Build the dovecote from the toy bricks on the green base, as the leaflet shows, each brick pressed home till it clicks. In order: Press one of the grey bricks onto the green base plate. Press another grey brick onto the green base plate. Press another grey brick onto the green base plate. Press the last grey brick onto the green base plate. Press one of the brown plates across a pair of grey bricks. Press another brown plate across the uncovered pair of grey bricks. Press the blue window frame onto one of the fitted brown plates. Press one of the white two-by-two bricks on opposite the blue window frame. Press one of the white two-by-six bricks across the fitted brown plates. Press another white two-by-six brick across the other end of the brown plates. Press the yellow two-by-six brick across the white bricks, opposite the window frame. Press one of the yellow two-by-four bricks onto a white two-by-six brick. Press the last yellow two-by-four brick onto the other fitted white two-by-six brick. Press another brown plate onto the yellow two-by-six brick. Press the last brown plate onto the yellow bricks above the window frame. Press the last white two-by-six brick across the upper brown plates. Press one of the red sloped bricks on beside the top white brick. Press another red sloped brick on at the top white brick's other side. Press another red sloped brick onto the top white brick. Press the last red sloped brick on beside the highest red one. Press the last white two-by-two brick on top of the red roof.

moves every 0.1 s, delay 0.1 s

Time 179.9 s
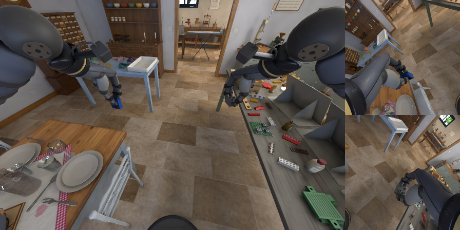C544 R552560330500600500486500599025t515528624i523568625m507568625r490543556l478541551e622549281 L450560331500600500487500401010t515467624i524443626m507441625r490457556l478458551e378550277 E500543

L500499498 B545497444
B542497449
B538497455
B533498461
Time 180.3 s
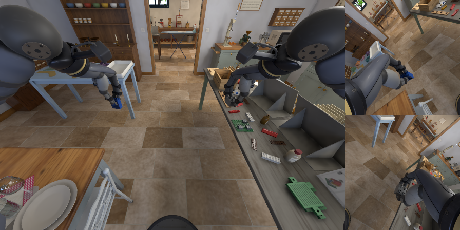C544 R552560330500600500486500599025t515528624i523568625m507568625r490543556l478541551e623549281 L450560331500600500487500401010t515467624i524443626m507441625r490457556l478458551e380550283 E500543

R500499499 B528498470
R499499498 L499499497 B523499476
B518499482
R498499498 B513499487
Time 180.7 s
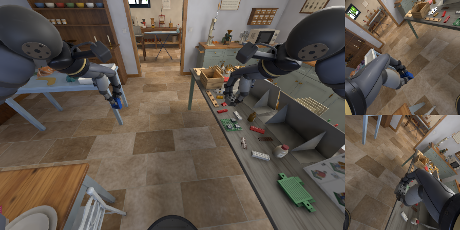C544 R552560330499600500486500599025t515528624i523568625m507568625r490543556l478541551e623549281 L449559331500600500487500401010t515467624i524443626m507441625r490457556l478458551e379550283 E500543

B508499491
L499500498
hold
R499499498
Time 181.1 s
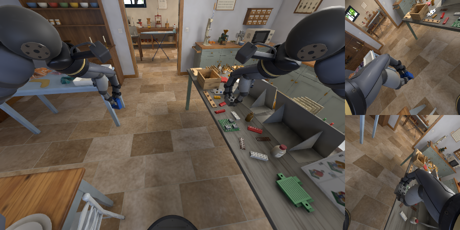C544 R552560330500600500486500599025t515528624i523568625m507568625r490543556l478541551e623549281 L449560331500600500487500401010t515467624i524443626m507441625r490457556l478458551e379550282 E500543

hold
hold
hold
hold
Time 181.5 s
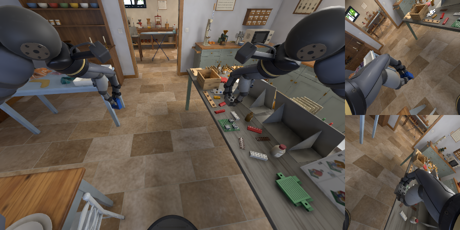C544 R552560330500600500486500599025t515528624i523568625m507568625r490543556l478541551e623549282 L449560331500600500487500401010t515467624i524443626m507441625r490457556l478458551e379550283 E500543

hold
hold
hold
B501500499
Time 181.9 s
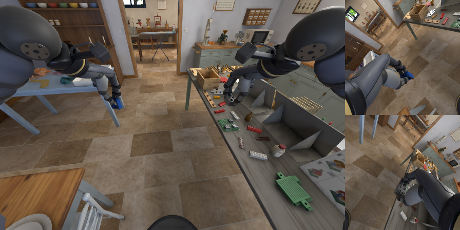C544 R552560330500600500486500599025t515528624i523568625m507568625r490543556l478541551e623549282 L449560331500600500487500401010t515467624i524443626m507441625r490457556l478458551e379550283 E500543

Rt502532487 B506500495
B515500488
B526500482
B537500479
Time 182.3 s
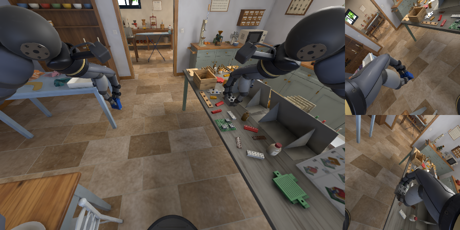C543 R552559330500600500486500599025t514528624i523568625m507569625r490543556l478541551e623549284 L449559331500600501487501401010t515467624i524443626m507441625r490457556l478458551e379551284 E500543

B546500473
L500502505 B553499464
R501501502 B559499457
B563498453
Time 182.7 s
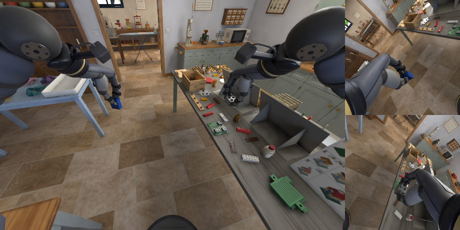C544 R552560330500600500486500599025t514528624i523568625m507569625r490543556l478541551e622549281 L449560331500600500487501401010t515467624i524443626m507441625r490457556l478458551e379550277 E500543

R503500500 B566498450
L503500501 B568498448
B568498448
B565498447
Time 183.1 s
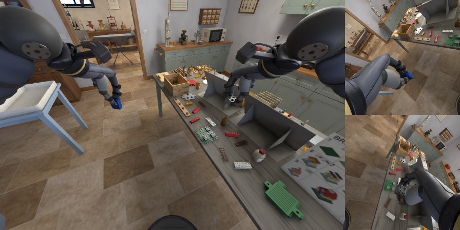C544 R552560330500600500486500599025t514528624i523568625m507569625r490543556l478541551e622549280 L450560331500600500487500401010t515467624i524443626m507441625r490457556l478458551e378550277 E500543

B561498449
Rt504533487m499483493 B556498454
B550499460
L500499497 B541499467
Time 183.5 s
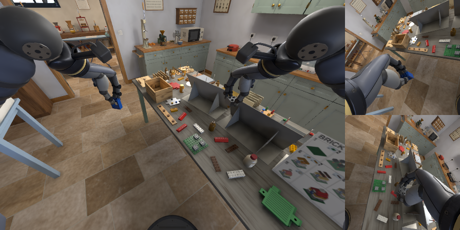C544 R552560330500600500486500599025t514528624i523568625m506569625r490543556l478541551e623549281 L450560331500600500487500401010t515467624i524443626m507441625r490457556l478458551e379550283 E500543

B532499473
B522500481
R499499496 L499498495 B511500491
hold
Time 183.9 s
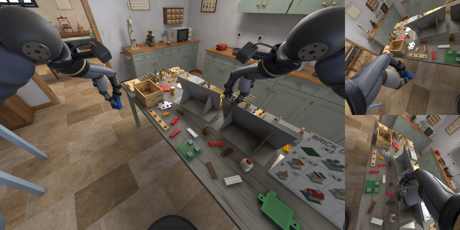C544 R552560330499600499486501599025t514528624i523568625m506568625r490543556l478541551e623549280 L449560330500600500487500401010t515467624i524443626m507441625r490457556l478458551e379550281 E500543

R498498496
hold
L500500501
hold
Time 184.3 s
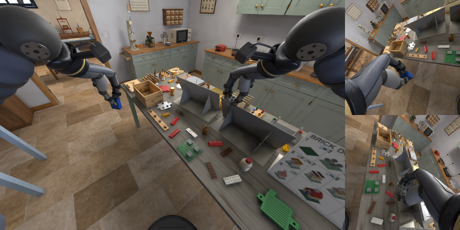C543 R552560330500600500486500599025t514528624i523568625m506568625r490543556l478541551e623549282 L449559331500600501487501401010t515467624i524443626m507441625r490457556l478458551e379550283 E500543

Lt502480493i498511495m499508496
hold
hold
hold
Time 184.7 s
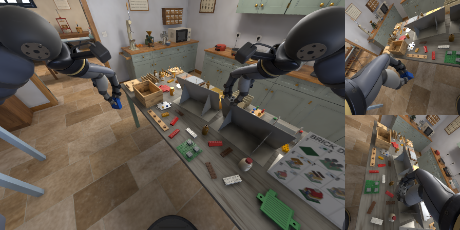C544 R552560330500600500486500599025t514528624i523568625m506568625r490543556l478541551e623549282 L449560331500600500487500401010t515467624i524443625m506441625r490457556l478458551e379550283 E500543

R499503501
R493518505500497500500
R486535509500495500500
R480548512501493500500
